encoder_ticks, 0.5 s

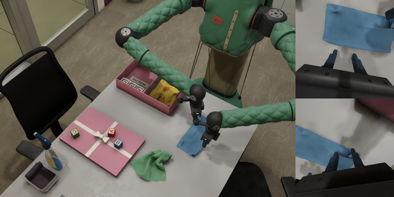R joints 86 19 -99 106 -97 78 139, 656 116 820, 0 5 -100, -78 -62 -3, 39. L joints 90 51 -103 105 88 -75 -39, 763 252 829, 0 -5 -100, -100 6 0, 46. Torso joints 612. Base. Camera 1670 474 2324, -51 -34 -79, -56 83 1
3024,2269,920,3259,943,2936,3634,39,3074,2623,877,3244,3045,1192,1610,46,612,0,0,2048

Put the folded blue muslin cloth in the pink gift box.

3019,2266,927,3223,946,2929,3803,44,3066,2641,880,3279,3035,1204,1645,46,610,0,0,2048
